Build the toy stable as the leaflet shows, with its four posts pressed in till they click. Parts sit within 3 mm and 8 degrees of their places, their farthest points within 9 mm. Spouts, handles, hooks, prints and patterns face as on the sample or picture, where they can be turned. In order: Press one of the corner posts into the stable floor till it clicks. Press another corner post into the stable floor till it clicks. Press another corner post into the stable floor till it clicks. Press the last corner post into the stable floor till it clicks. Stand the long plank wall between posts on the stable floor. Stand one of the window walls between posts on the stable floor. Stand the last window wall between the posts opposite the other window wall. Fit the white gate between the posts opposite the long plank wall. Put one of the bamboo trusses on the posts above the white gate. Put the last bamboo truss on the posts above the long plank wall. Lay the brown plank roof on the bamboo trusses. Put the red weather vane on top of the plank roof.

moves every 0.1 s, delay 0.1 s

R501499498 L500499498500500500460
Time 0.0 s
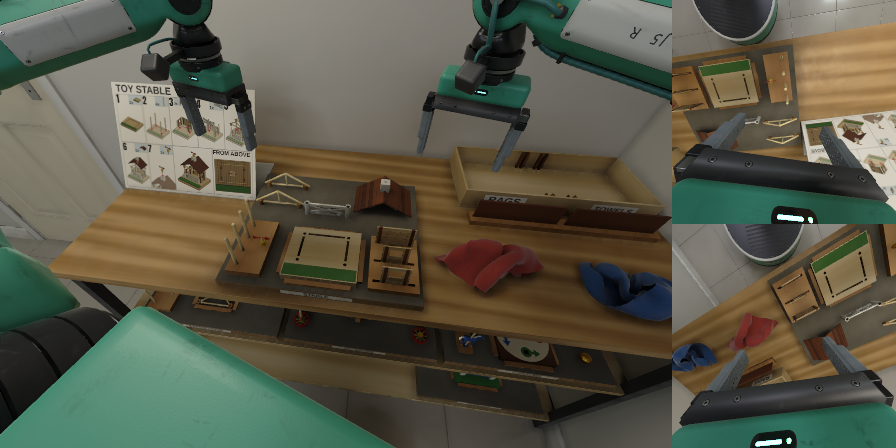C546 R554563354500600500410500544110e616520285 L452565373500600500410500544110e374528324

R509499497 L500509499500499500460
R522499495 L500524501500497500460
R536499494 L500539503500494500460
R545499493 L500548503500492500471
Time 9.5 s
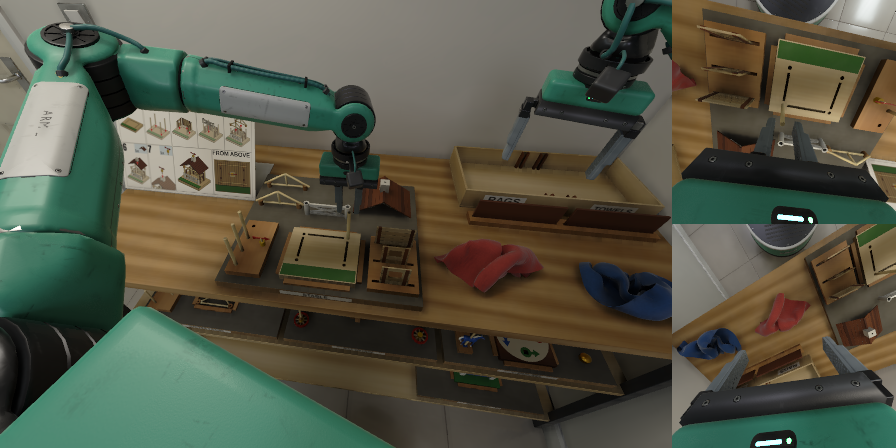C546 R589563349500600500410500544110e634524269 L510601366500600501401500514026e419530356

L459477501e462499484
L450487501e454504480
L447492500
L448493501
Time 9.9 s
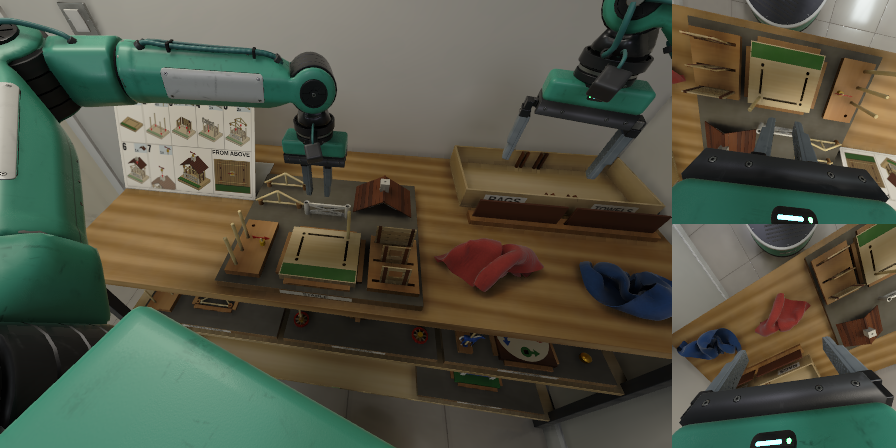C546 R589563349500600500410500544110e635524269 L492592367501600501401501514026e403528348

L449494501
L449494501
L448494500
L448496500
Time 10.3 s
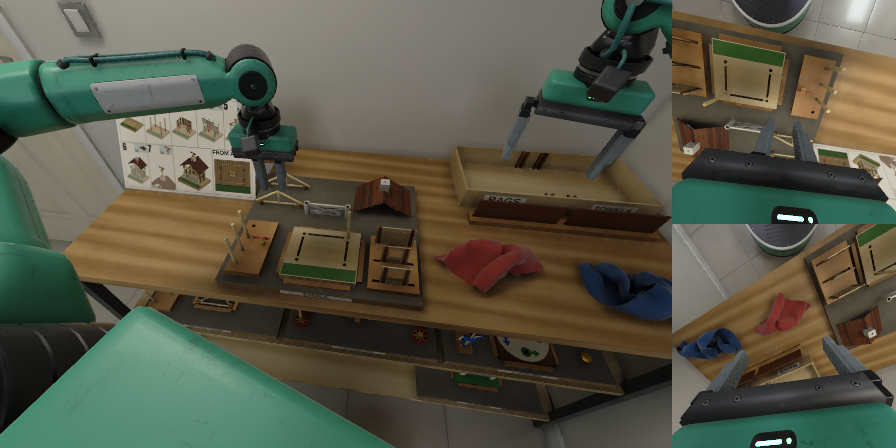C546 R589563349500600500410500544110e635524269 L466589368501600500401501514026e379537333

L452502501
L465520500
L480538499
L492547499e497507496
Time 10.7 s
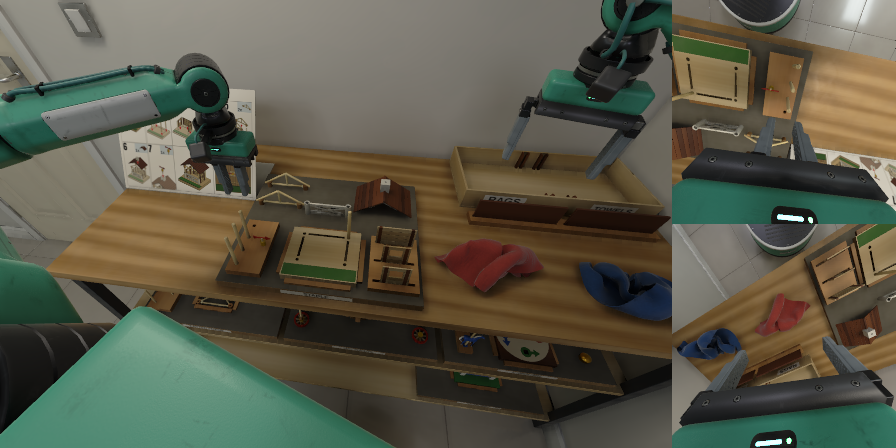C546 R589562349500600500410500544110e635524270 L451595369501600500401501514026e370545324

L498550499
L500549499
L500547498500500500500
L500537498
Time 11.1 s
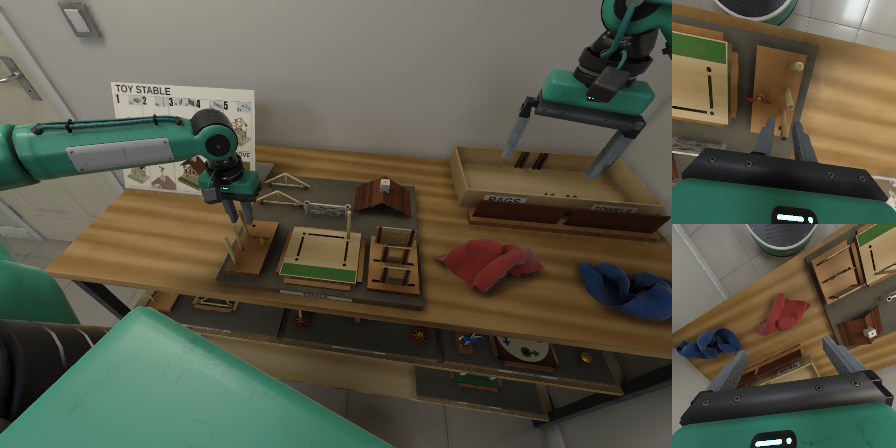C546 R589563349500600500410500544110e635524269 L450620369500600500401500514026e369549323

L500525498
L501512499
L501503499
hold
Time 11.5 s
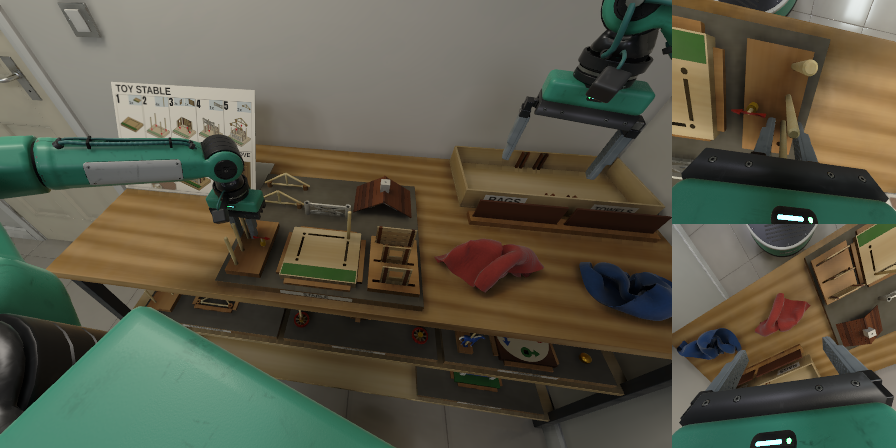C546 R589563349500600500410500544110e635524269 L450627369500600500401500514026e370550324

hold
L501499499500500500474
hold
hold
hold
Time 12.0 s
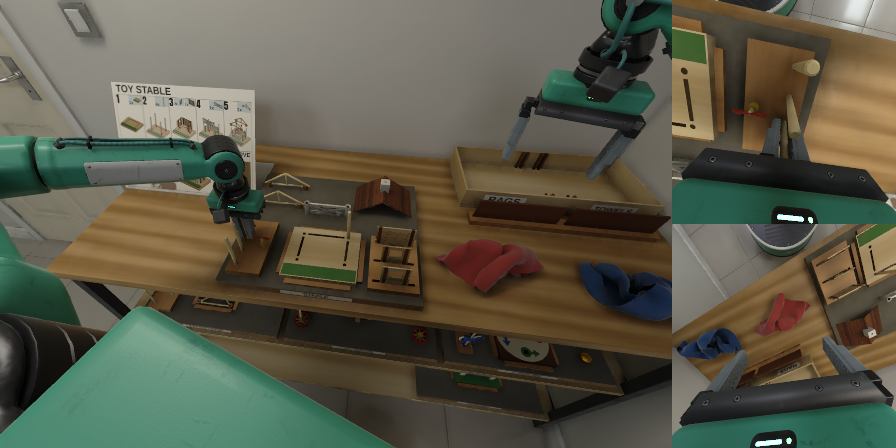C546 R589563349500600500410500544110e635524269 L450627369500600500401500514008e370549324

hold
hold
L501487498
L504477499
L520479500e513488515
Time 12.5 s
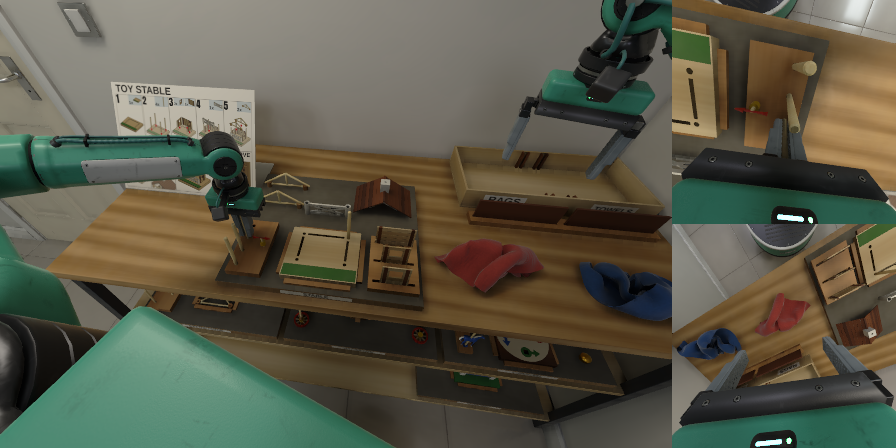C546 R589563349500600500410500544110e635524269 L450624368500600500401500514007e370549324

L539486502
L549491504
L551494503
L550495502e543487534
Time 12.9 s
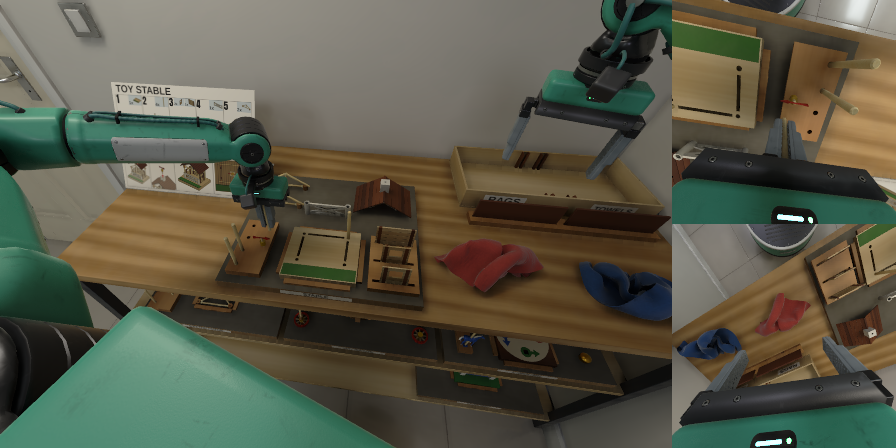C546 R589563349500600500410500544110e635524269 L467618370500600500401500514007e379544334

L546498501e540489529
L532505501e532495521
L517512500
L505510500
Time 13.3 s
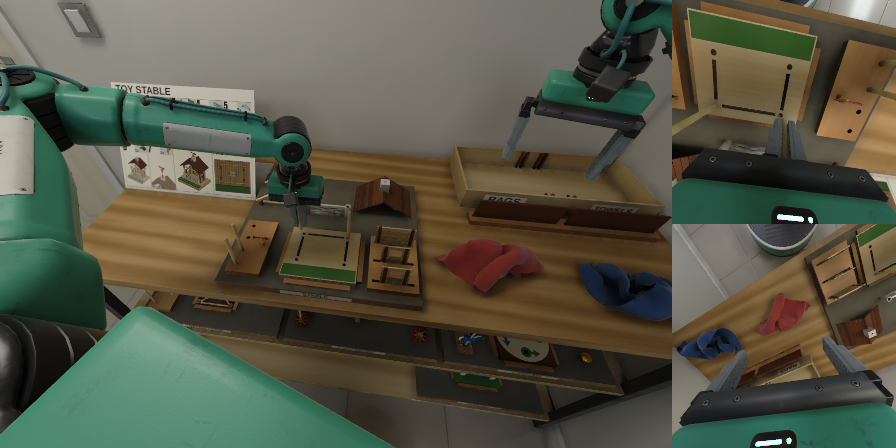C546 R589563349500600500410500544110e634524269 L483620371500600500401500514007e395539346

L501505499
hold
L500500498
hold
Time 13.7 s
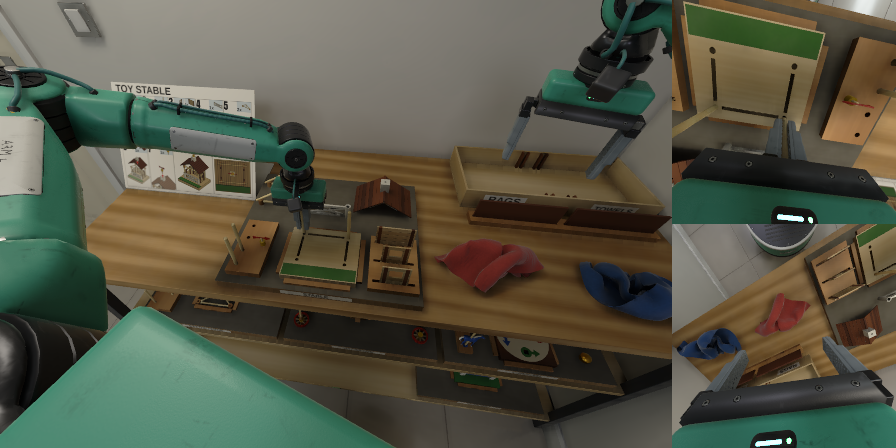C546 R589563349500600500410500544110e635524269 L484622371500600500401500514007e397540348

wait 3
L500499499
hold
hold
L500501499
L500502499
L500504499
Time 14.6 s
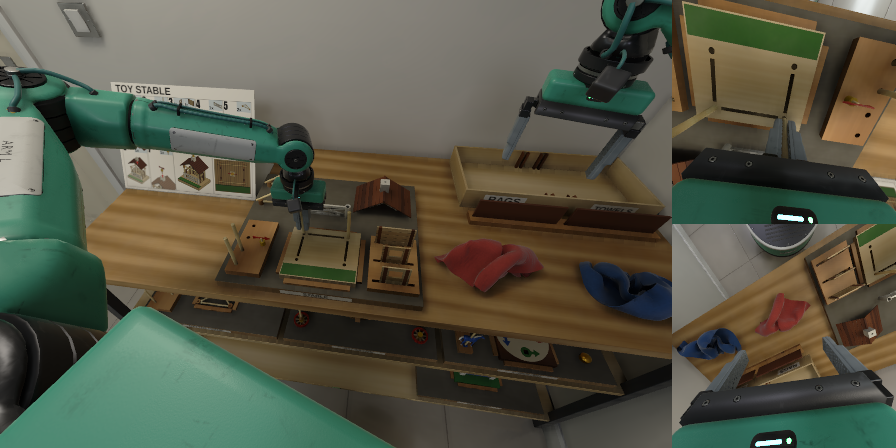C546 R589563349500600500410500544110e635524269 L484623371500600500401500514007e397541348

L500507499
L500509499
L500512499
L500510499
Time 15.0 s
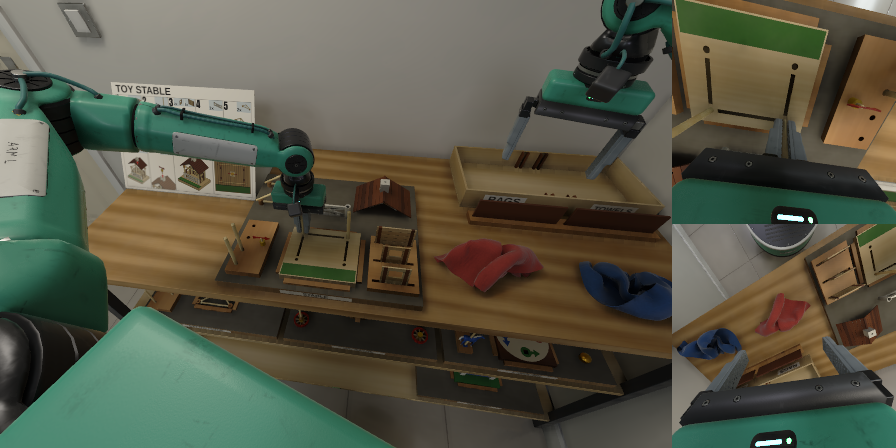C546 R589563349500600500410500544110e634524269 L484626371500600500401500514007e398542348

L500511499
hold
L499510499
L499505499
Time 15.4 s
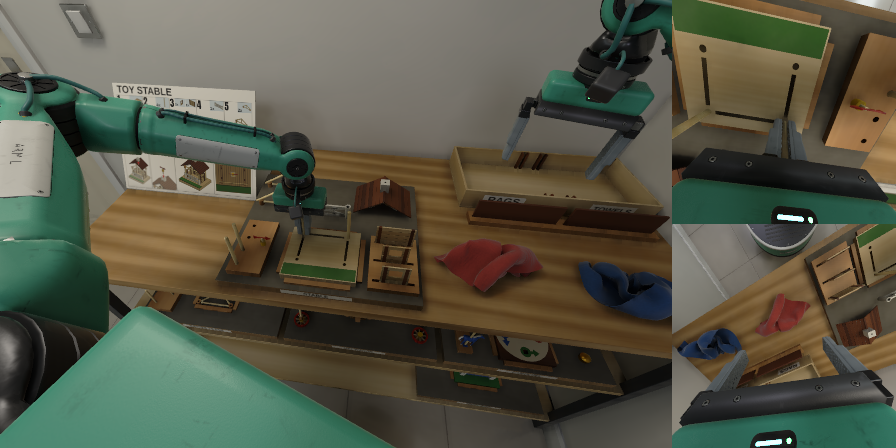C546 R589563349500600501410500544110e635524270 L484627372500600501401500514007e398543349

L499501499
L499500499
hold
R500498498
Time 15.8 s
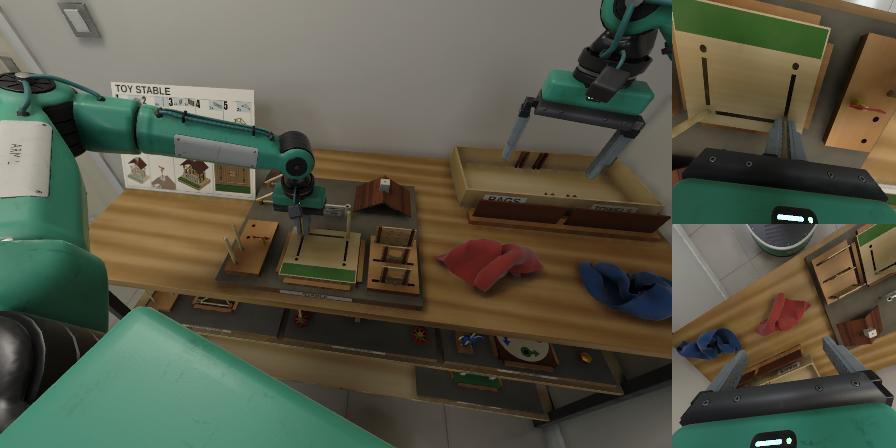C546 R589563349500600500410500544110e634524269 L484627371500600500401500514007e398542348

hold
L500500499500500500519
hold
hold
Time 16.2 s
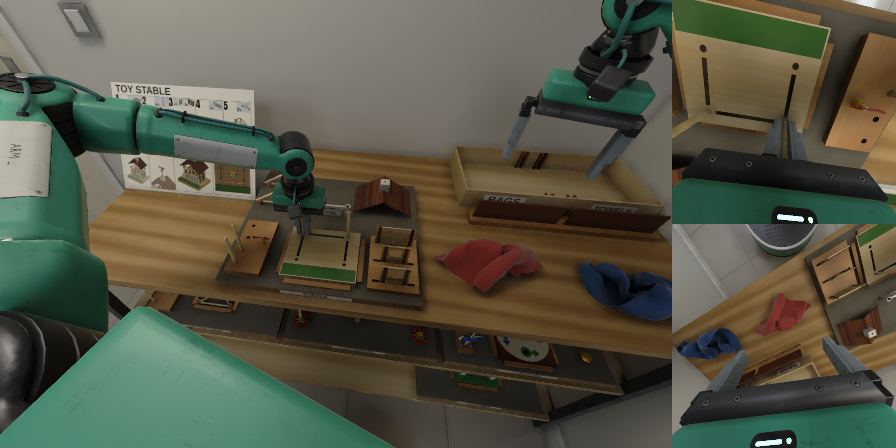C546 R589563349500600500410500544110e634524269 L484627371500600500401500514019e398543348

hold
L500497499
L500485499e500491499
L500470499
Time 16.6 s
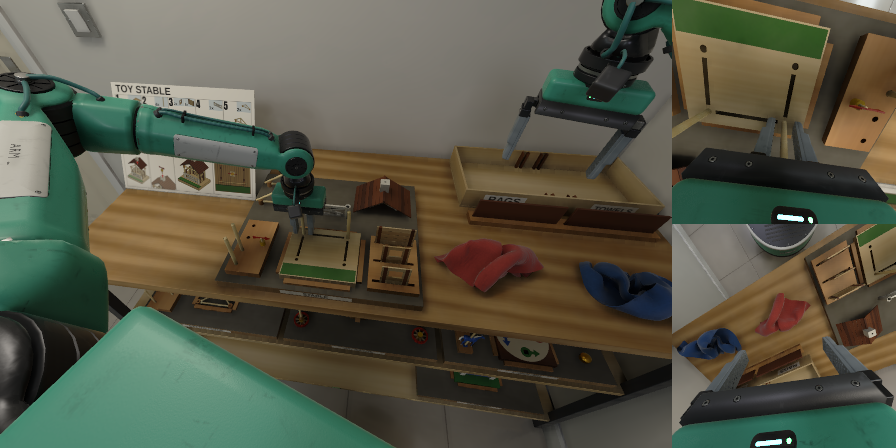C546 R589563349500600500410500544110e634524269 L484626371500600500401500514026e398542348

L500457498
L500450498
L498448498
L492451496e491486491
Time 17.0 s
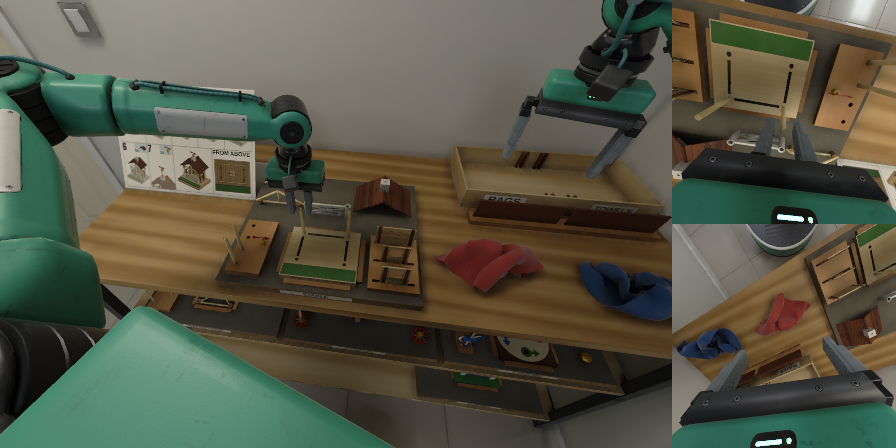C546 R589562349500600500410500544110e635524269 L484607371501600500401501515026e395536346

L477461491e479491483
L463473486
L455483483
L452488482
